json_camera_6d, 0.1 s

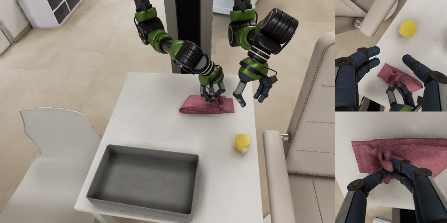R 180 -58 972, 18 63 75, -98 11 14, 0, tips 0 -7 144, 12 6 147, -12 6 147. L 271 -39 786, 17 75 64, -92 36 -18, 40, tips 0 29 146, 12 -28 147, -12 -28 147. Base. Camera 765, -11 -65 -75
{"right": {"position": [0.180, -0.058, 0.972], "rotation": [-0.006, 0.765, -0.644, -0.983, 0.113, 0.143], "gripper": 0.000, "thumb": [0.000, -0.007, 0.144], "index": [0.012, 0.006, 0.147], "middle": [-0.012, 0.006, 0.147]}, "left": {"position": [0.271, -0.039, 0.786], "rotation": [0.360, 0.561, -0.745, -0.918, 0.355, -0.177], "gripper": 0.040, "thumb": [0.000, 0.029, 0.146], "index": [0.012, -0.028, 0.147], "middle": [-0.012, -0.028, 0.147]}, "base": [0.000, 0.000, 0.000]}

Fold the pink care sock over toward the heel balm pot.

{"right": {"position": [0.190, -0.041, 0.980], "rotation": [0.037, 0.756, -0.653, -0.970, 0.184, 0.158], "gripper": 0.000, "thumb": [0.000, 0.017, 0.130], "index": [0.012, -0.015, 0.136], "middle": [-0.012, -0.014, 0.137]}, "left": {"position": [0.272, -0.037, 0.784], "rotation": [0.365, 0.556, -0.747, -0.915, 0.362, -0.178], "gripper": 0.040, "thumb": [0.000, 0.029, 0.146], "index": [0.012, -0.028, 0.147], "middle": [-0.012, -0.027, 0.147]}, "base": [0.000, 0.000, 0.000]}
